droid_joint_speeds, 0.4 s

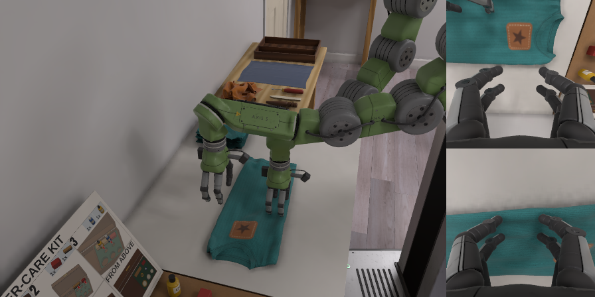R joints -37 13 25 55 142 114 104, 465 89 33, 0 0 -100, 25 97 0, 60, tips 18 -38 147, 18 38 147, -18 38 146, -18 -38 147. L joints -3 30 33 38 45 -126 -57, 640 172 162, 0 0 -100, 25 97 0, 60, tips 18 38 147, 18 -38 147, -18 -38 147, -18 38 147. Torso joints 771. Base. Camera 538 1052 916, 8 -82 -57, -100 -6 -5

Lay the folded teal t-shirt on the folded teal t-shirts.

[0.00, 0.01, -0.02, -0.01, 0.01, -0.03, 0.01, 0.53, 0.000, 0.000, 0.000, 0.000, 0.000, 0.000, 0.000, 0.000, 0.000, 0.000, 0.000, 0.000, 0.00, 0.00, 0.00, 0.00, 0.00, 0.00, 0.00, 0.52, 0.000, 0.000, 0.000, 0.000, 0.000, 0.000, 0.000, 0.000, 0.000, 0.000, 0.000, 0.000, 0.000, 0.000, 0.000, 0.000]
